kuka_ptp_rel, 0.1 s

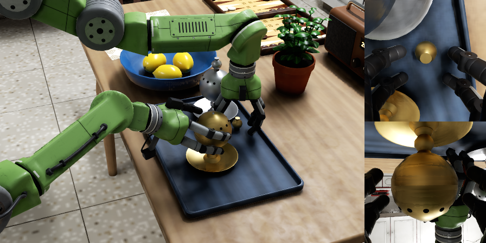R joints -42 -9 -5 111 137 50 111, 493 58 96, 82 28 -50, -33 94 -1, 95, tips 19 -56 147, 18 55 147, -18 55 147, -18 -55 147. L joints -6 20 29 40 145 109 -41, 593 146 30, -1 1 -100, 98 -21 -1, 47, tips 19 33 147, 18 -30 147, -18 -29 147, -18 30 147. Torso joints 734. Camera 267 -811 754, 16 80 -58, 98 -20 -1

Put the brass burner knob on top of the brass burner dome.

L: GRIP(37.4)
L: SET_thumb({thumb_x 0.0, thumb_y -2.2, thumb_z -1.0})
L: SET_index({index_x 0.0, index_y 7.5, index_z -2.5})
L: SET_middle({middle_x 0.0, middle_y 8.2, middle_z -2.5})
L: SET_ring({ring_x 0.0, ring_y -7.5, ring_z -2.5})
